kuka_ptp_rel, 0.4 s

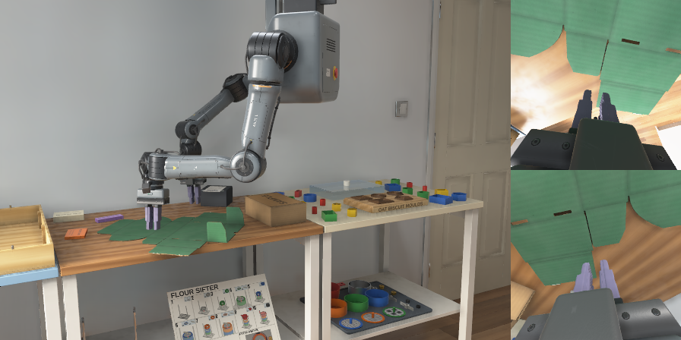R joints 74 11 -117 70 -62 -8 55, 482 -111 70, 1 -11 -99, 99 12 -1, 16. L joints 5 2 7 89 -48 -97 -42, 438 270 70, -2 12 -99, -99 -12 1, 16. Torso joints 637. Base. Camera -455 1664 515, 35 -92 -16, -94 -35 -2

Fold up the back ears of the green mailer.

R: PTP_REL {A1 -4.87, A2 -6.39, A3 -4.72, A4 -16.16, A5 4.97, A6 4.67, A7 -6.07}
L: PTP_REL {A1 4.57, A2 7.69, A3 -9.81, A4 -12.47, A5 4.83, A6 11.16, A7 3.28}
